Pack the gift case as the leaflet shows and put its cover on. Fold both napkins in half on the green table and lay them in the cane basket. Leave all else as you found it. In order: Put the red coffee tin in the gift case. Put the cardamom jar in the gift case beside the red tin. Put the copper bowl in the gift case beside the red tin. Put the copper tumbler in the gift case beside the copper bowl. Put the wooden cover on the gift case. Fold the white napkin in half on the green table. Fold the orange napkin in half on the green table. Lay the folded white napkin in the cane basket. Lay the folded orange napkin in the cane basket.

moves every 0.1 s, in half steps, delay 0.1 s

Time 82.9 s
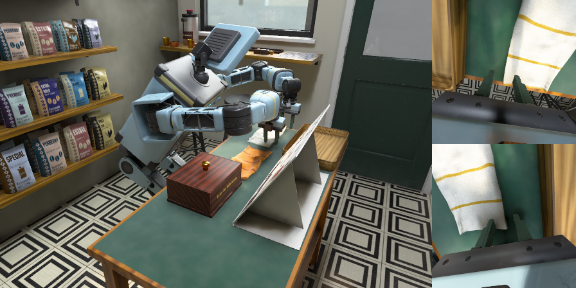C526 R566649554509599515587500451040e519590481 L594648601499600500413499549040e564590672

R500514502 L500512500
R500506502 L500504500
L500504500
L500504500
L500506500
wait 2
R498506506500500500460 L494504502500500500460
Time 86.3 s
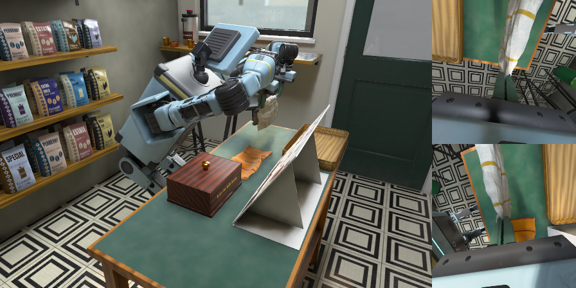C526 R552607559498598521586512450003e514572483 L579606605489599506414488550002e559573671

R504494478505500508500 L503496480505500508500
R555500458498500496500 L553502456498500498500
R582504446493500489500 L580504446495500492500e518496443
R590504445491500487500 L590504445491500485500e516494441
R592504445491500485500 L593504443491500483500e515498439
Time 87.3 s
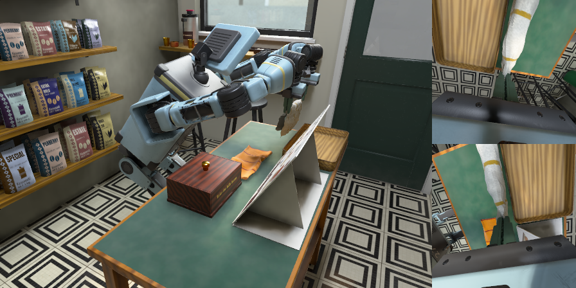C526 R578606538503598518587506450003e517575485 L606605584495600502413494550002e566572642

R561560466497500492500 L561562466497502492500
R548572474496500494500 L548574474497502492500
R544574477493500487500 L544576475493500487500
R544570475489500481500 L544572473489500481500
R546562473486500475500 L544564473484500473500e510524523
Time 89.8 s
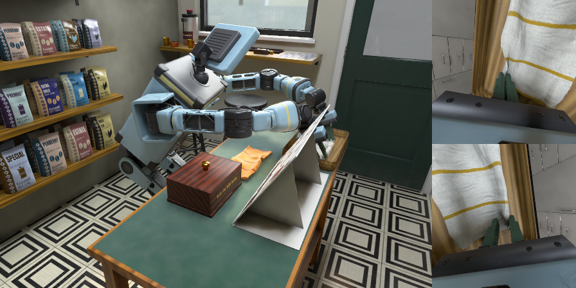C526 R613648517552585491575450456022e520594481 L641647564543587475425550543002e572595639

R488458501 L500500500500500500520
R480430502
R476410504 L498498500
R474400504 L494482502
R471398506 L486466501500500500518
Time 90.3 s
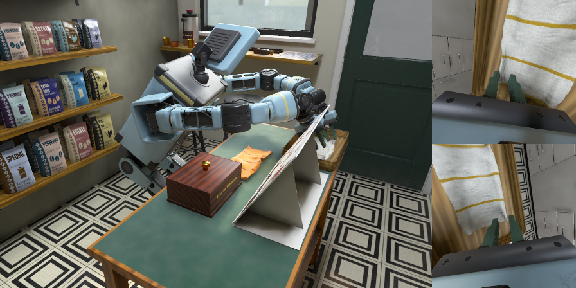C526 R609633518552585491575450456022e517587479 L640646563543587475425550543022e572595639

R472396504 L462456493504500504500
R470400504498500502518e490472501 L437456481505502510500e494462498
R460412497498502504500e478450500 L418470470509502515500
R449434488499502508500e469444492 L409488461511502517500
R432474473501504514500 L413494461509502515500
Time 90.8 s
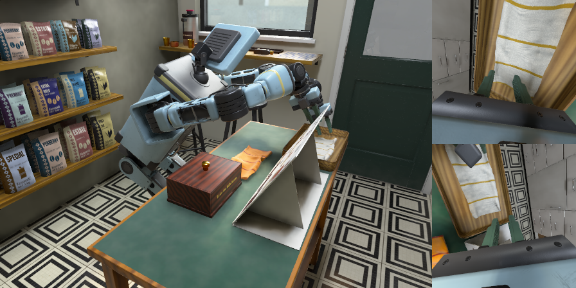C526 R600607519550586490575451457022e512574479 L628637560537590478422543546040e571587640

R419524458500504522500 L424494466509500513500
R416546450498504524500 L428496469509500513500
R414552449498506524500 L428496469507502513500
R411552451498506526500 L430496469507502515500
R411552451500506526500 L430494469507502515500e493486463
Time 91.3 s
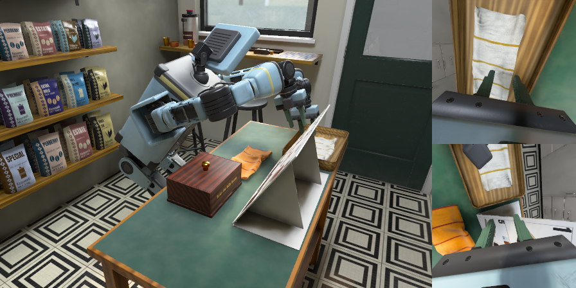C526 R579610508534593488581464454040e502572466 L606635550525596485418529549040e570584632

R414554449500506526500 L430496469507500513500
R412554449498506526500e453518454 L428494469507500513500
R411552451498504524500e451516458 L428494469507502513500
R413548451500504524500 L430494471509502513500
R414548449500506526500 L430496469509502513500
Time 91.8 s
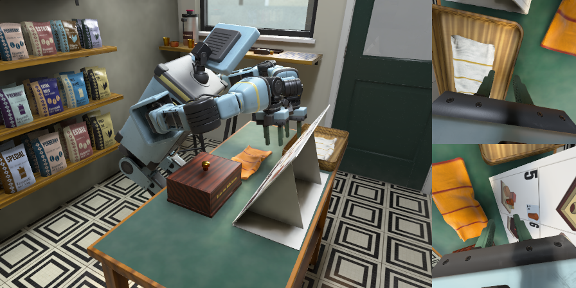C526 R554624495511598486585483450040e489578453 L586634542513599492416516552040e567581622

R417546454498506524500 L430494469507500513500
R435538463499504518500 L434496471507500513500
R454524476499502514500 L442498474505502510500e487496465
R477512488 L459508483504500506500e490496473
L479514492502500504500
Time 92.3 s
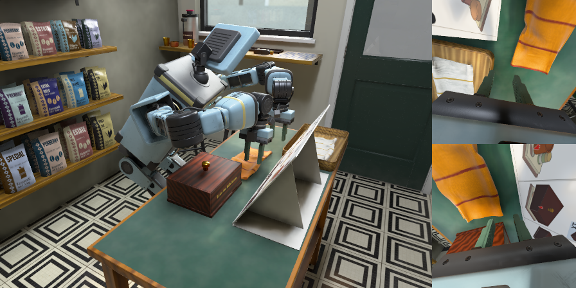C526 R534635484492599485585499447040e478584445 L567633533502600499416502554040e564580611

L490514497
L496508498
R500500500
hold
hold
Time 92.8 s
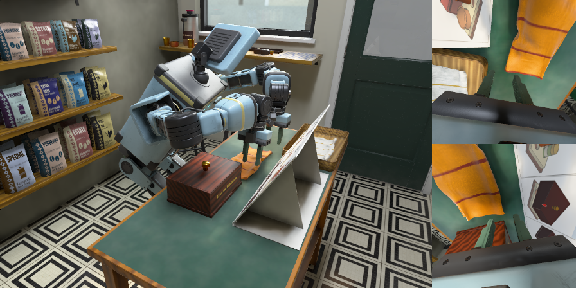C526 R534635484491598485585500447040e478585445 L564635532500600500416500554040e563581609

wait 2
R498508500 L498508500
R496522498 L496524500
R494540496 L494542498
R492554495 L492554497502498500500
R492554497 L490556497
R492542497500498500500 L492546497
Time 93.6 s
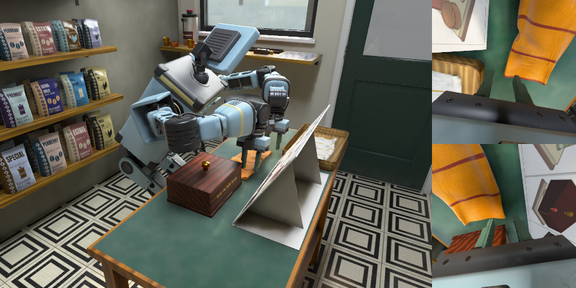C526 R532643483491598485585500447040e477589444 L563643532500600500415500553040e564585608

L494524498
R500498502
hold
R500500500 L500502502
R498504498 L500506500
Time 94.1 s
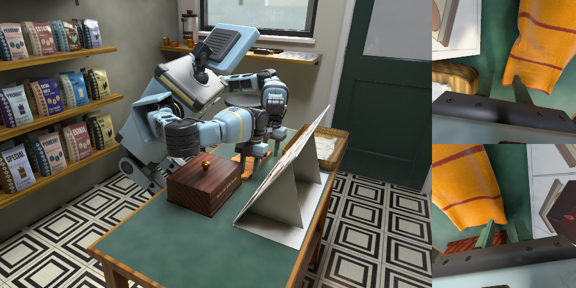C526 R531648483491598485585500447040e476591443 L562650531500600500415500553040e565588607

R498506500 L500506500
R500504500 L500504500
hold
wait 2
R500502500 L500502500
R500504500 L500504500
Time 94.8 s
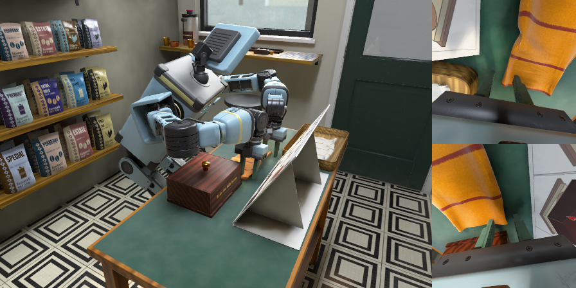C526 R531649483491598485585500447040e476591443 L562650531500600500415500553040e565589607

R500504500
R500504500
hold
hold
hold
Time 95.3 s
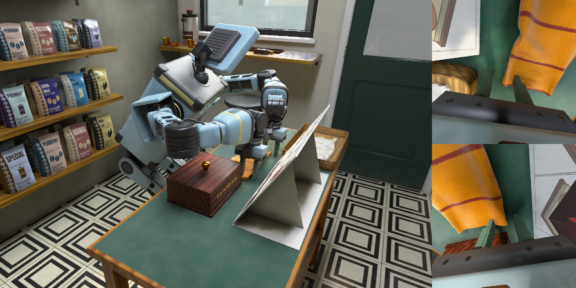C526 R531650483491598485585500447040e476592443 L562651531500600501415500553040e565589607

R500502498 L500506500
hold
R500504500 L500504500
R500504500
R500504500
hold
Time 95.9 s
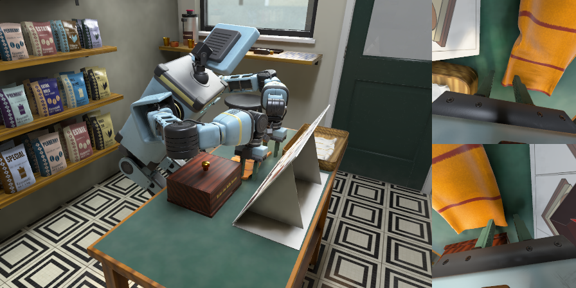C526 R531651483491598485585500447040e476592443 L562651531500600501415500553040e565589607

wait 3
R500502498 L500506500
R500504498
R500506500 L500504500
R500506500
hold
hold
R496506504500500500460 L494504502498500500460
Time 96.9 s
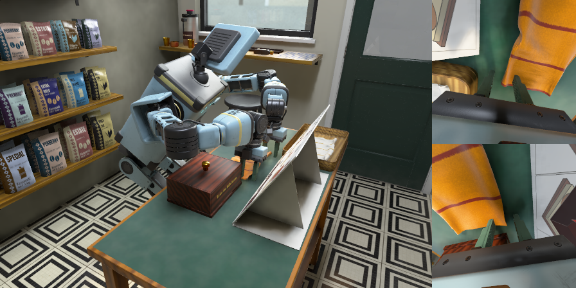C526 R531651483491598485585500447040e476592443 L562651531500600501415500553040e565589607

R491504507 L488504503
R489504507 L488506505500500500500
R494504504 L494506504
R496504502
R496502502 L496502502
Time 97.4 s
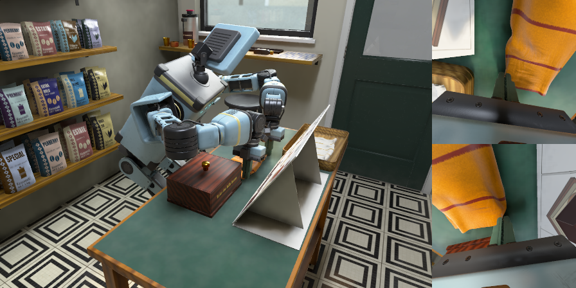C526 R530651484491599485585499447002e476593443 L560651532500600500415500553002e565589608

R498488502 L496488502
R498472502 L498474500
R500476500 L500476500
hold
hold
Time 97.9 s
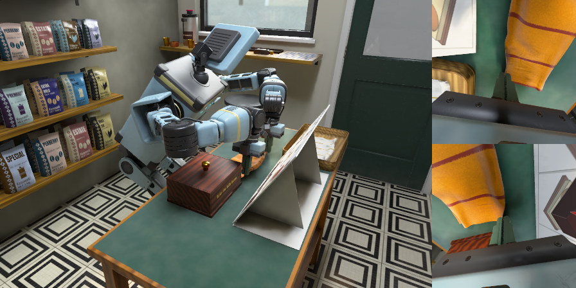C526 R529647484491598485585500447002e475591443 L559647532500600500415500553002e565587608

hold
R500480500 L500480500
R500454500 L502454500
R500426502e498466506 L502426500e488458501
R500406500e497456510 L500406500e484448501
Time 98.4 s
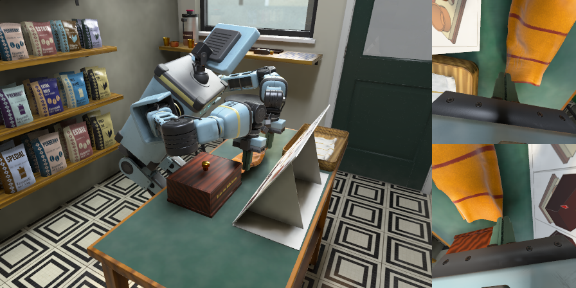C526 R529640484491599485585500447002e475589443 L559640532500600500415500553002e565585609

R500396500e499454512 L500394500e480446499
R502396502e505454516 L504396502
R517402515 L517402513
R536414531498500500500 L534414529500498498500
R557440548496500498500 L557440548498498496500
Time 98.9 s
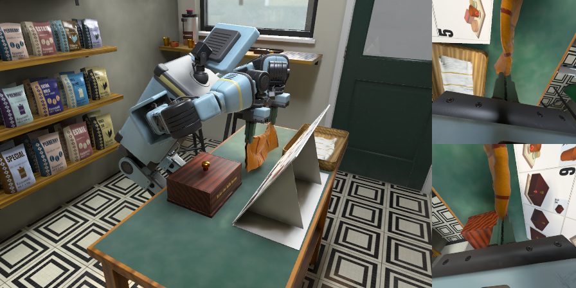C526 R532613486491599486585500447002e476577447 L562612534500600500415500553002e560572609

R574464562496498496500 L571466564
R581482568498498496500e573472564 L579482570498500496500e517498563
R581488568498498496500e569476569 L581488570498498496500e515498561
R581488568498498494500e569482573 L579488568498498496500e512502557
R581488568498500494500e566486579 L579488568498498496500e510504553
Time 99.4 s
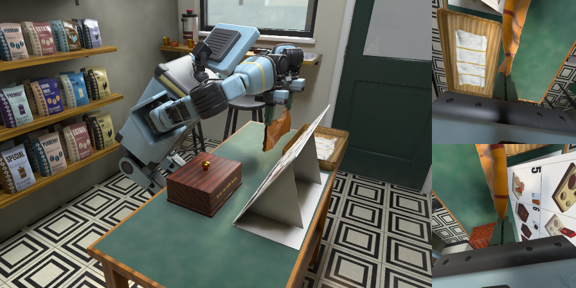C526 R552604504494598483586496449002e496568463 L582604552503600498414504552002e563569624

R581488568496500494500 L579488570498498496500e506504551
R581488568496498494500 L579488570498498496500e505506546
R583490570 L579488570498500494500e505506538
R583494566498498496500 L579494566498500496500e504508532
R576516552496498494500 L576516552498498496500e506516523
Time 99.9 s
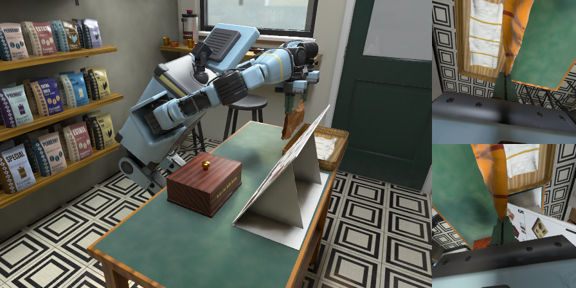C526 R575601523497598481586493449002e513566488 L604600571507600496414508551002e565571637

R570542533 L570540535498498496500e511528513
R557564510 L553564512e512532503
R543576491 L539576493
R538578481498500494500 L534578480498500496500
R538576477497500490500 L538576477495500492500
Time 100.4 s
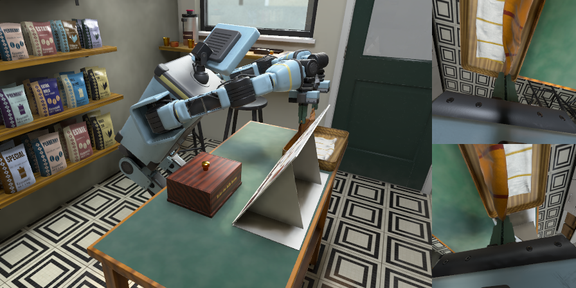C526 R591616528500598480586490450002e523574504 L619615577509599495414510550002e568578639

R546572473493498487500 L544572473491500487500
R552566472491498485500 L548566470489500483500
R552564472489500481500 L550564470489500481500e509530489
R550560470490500479500 L550560470489500481500
R544554475489500481500 L542552475489500483500
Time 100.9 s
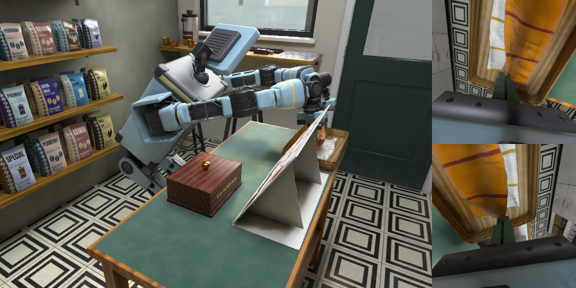C526 R604635520513595472584474452002e526584503 L632634569523597487416526548002e571589635

R536546481491500483500 L534546480489500483500
R525538486493500485500 L525540486491500485500
R519530487493500487500 L519532487493500487500
R513520493 L511518491
hold
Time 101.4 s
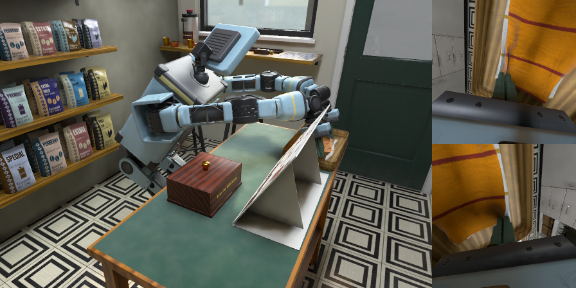C526 R611646515526590465579459454002e527591503 L640645564535591480421540546002e572596635

hold
hold
hold
R500500500500500500520 L500500500500500500520
hold
hold
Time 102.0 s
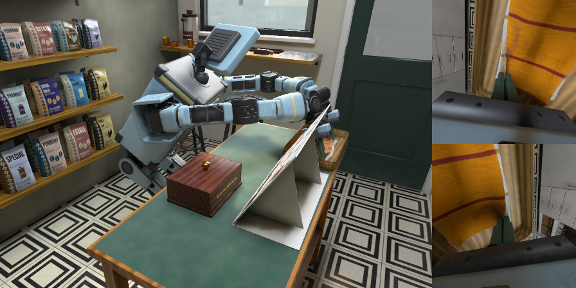C526 R612646515526590465579459454005e527591503 L640646564535591480421541546010e572597635

hold
R500496500 L500498502
R498484502 L498484502
R494468506 L494468504
R487444511 L485444507
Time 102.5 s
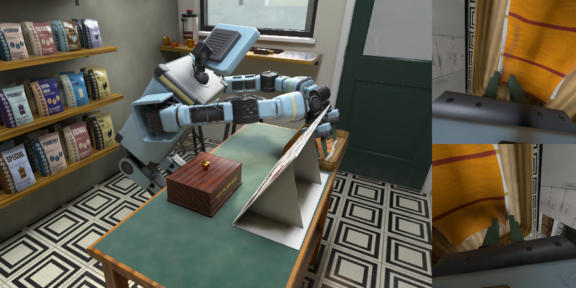C526 R612645515526590465579459454022e527590503 L640644564535591480421541546022e572596635

R479428514500500500538 L477428510500500500538e495458520
R463424517 L463422515
R449430516 L450428518
R441436514 L444436520
R441442514 L445442518e487464539
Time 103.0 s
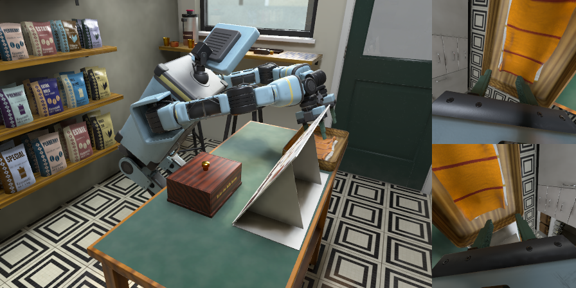C526 R604627519527590465579459454056e523579499 L632626568535591480421541546060e570586642

R453458511 L457456515
R467472508 L471472510
R486486503 L486486505
R496498502
hold
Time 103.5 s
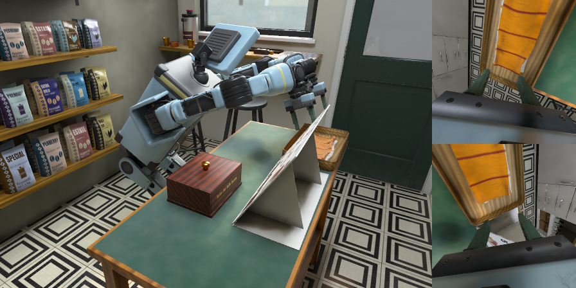C526 R593616522527590465579459454060e518571493 L621616571535591479421541546060e568580650

hold
hold
hold
hold
hold
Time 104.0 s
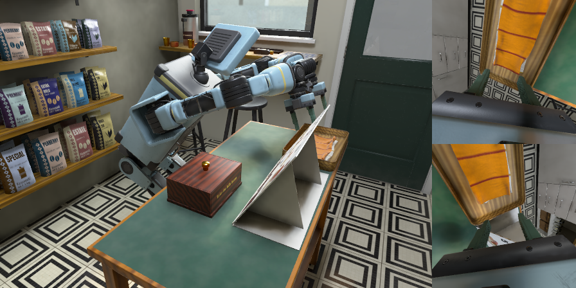C526 R593616522526590465579459454060e518571493 L621616571535591480421541546060e568580649

hold
hold
hold
hold
hold
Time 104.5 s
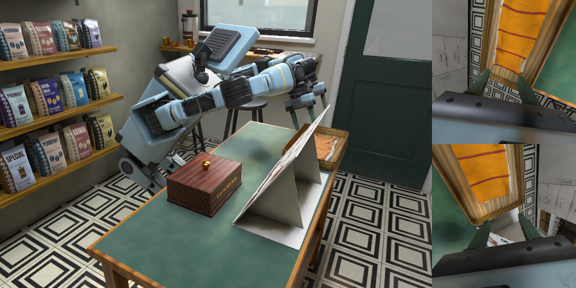C526 R593616522526590465579459454060e518571493 L621616571535591480421541546060e568580649

done
